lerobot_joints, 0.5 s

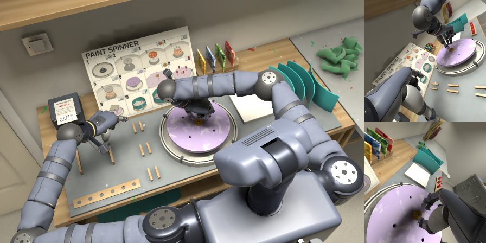R joints 95 -3 -103 69 88 -115 162, 529 -13 129, 0 0 -100, -5 -100 0, 26, tips 15 27 123, 24 69 125, 6 69 125, -10 40 65, -21 39 59. L joints 65 78 -64 109 108 -46 -29, 518 287 179, 16 -19 -97, -63 74 -25, 72, tips 15 13 123, 16 -105 124, 6 -43 74, -10 -40 67, -21 -39 60. Torso joints 674. Base. Camera -208 246 1199, 56 -15 -82, -30 -95 -3
{"right_j1.pos": 94.7, "right_j2.pos": -3.0, "right_j3.pos": -103.0, "right_j4.pos": 68.8, "right_j5.pos": 88.4, "right_j6.pos": -115.0, "right_j7.pos": 161.9, "right_grip.pos": 28, "right_thumb_x.pos": 15.2, "right_thumb_y.pos": 27.5, "right_thumb_z.pos": 123.3, "right_index_x.pos": 23.7, "right_index_y.pos": 69.0, "right_index_z.pos": 124.7, "right_middle_x.pos": 6.3, "right_middle_y.pos": 68.8, "right_middle_z.pos": 124.5, "right_ring_x.pos": -10.0, "right_ring_y.pos": 40.3, "right_ring_z.pos": 65.5, "right_little_x.pos": -21.4, "right_little_y.pos": 38.8, "right_little_z.pos": 58.9, "left_j1.pos": 65.2, "left_j2.pos": 78.0, "left_j3.pos": -63.9, "left_j4.pos": 108.6, "left_j5.pos": 107.8, "left_j6.pos": -45.9, "left_j7.pos": -28.8, "left_grip.pos": 75, "left_thumb_x.pos": 15.5, "left_thumb_y.pos": 12.7, "left_thumb_z.pos": 122.9, "left_index_x.pos": 15.6, "left_index_y.pos": -105.5, "left_index_z.pos": 123.8, "left_middle_x.pos": 6.0, "left_middle_y.pos": -43.1, "left_middle_z.pos": 74.1, "left_ring_x.pos": -10.2, "left_ring_y.pos": -40.2, "left_ring_z.pos": 66.7, "left_little_x.pos": -21.3, "left_little_y.pos": -38.7, "left_little_z.pos": 59.7, "t1.pos": 674.5, "forward.pos": 0.0, "left.pos": 0.0, "turn_left.pos": 0.0}

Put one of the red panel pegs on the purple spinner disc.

{"right_j1.pos": 104.6, "right_j2.pos": 8.3, "right_j3.pos": -111.1, "right_j4.pos": 94.1, "right_j5.pos": 87.7, "right_j6.pos": -104.1, "right_j7.pos": 153.6, "right_grip.pos": 31, "right_thumb_x.pos": 14.6, "right_thumb_y.pos": 24.7, "right_thumb_z.pos": 124.8, "right_index_x.pos": 23.6, "right_index_y.pos": 69.5, "right_index_z.pos": 125.6, "right_middle_x.pos": 6.4, "right_middle_y.pos": 68.9, "right_middle_z.pos": 126.0, "right_ring_x.pos": -10.0, "right_ring_y.pos": 40.3, "right_ring_z.pos": 66.1, "right_little_x.pos": -21.4, "right_little_y.pos": 39.3, "right_little_z.pos": 59.5, "left_j1.pos": 65.1, "left_j2.pos": 78.0, "left_j3.pos": -64.0, "left_j4.pos": 108.7, "left_j5.pos": 107.7, "left_j6.pos": -45.7, "left_j7.pos": -28.8, "left_grip.pos": 75, "left_thumb_x.pos": 15.5, "left_thumb_y.pos": 12.6, "left_thumb_z.pos": 122.9, "left_index_x.pos": 15.7, "left_index_y.pos": -105.3, "left_index_z.pos": 123.9, "left_middle_x.pos": 6.0, "left_middle_y.pos": -43.1, "left_middle_z.pos": 74.0, "left_ring_x.pos": -10.2, "left_ring_y.pos": -40.2, "left_ring_z.pos": 66.5, "left_little_x.pos": -20.7, "left_little_y.pos": -38.1, "left_little_z.pos": 60.4, "t1.pos": 675.7, "forward.pos": 0.0, "left.pos": 0.0, "turn_left.pos": 0.0}
